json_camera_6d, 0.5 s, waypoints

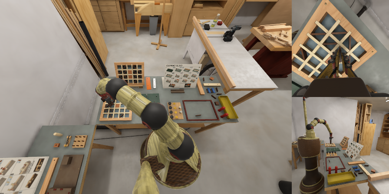R -383 79 1066, 0 50 86, -72 -60 35, 7. Base. Camera 1890, 1 -50 -87
{"arm": {"position": [-0.383, 0.079, 1.066], "rotation": [-0.695, 0.621, -0.361, -0.719, -0.600, 0.351], "gripper": 0.007}, "base": [0.000, 0.000, 0.000]}

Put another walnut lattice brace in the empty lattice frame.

{"arm": {"position": [-0.380, 0.079, 1.066], "rotation": [-0.695, 0.622, -0.361, -0.719, -0.600, 0.352], "gripper": 0.000}, "base": [0.000, 0.000, 0.000]}
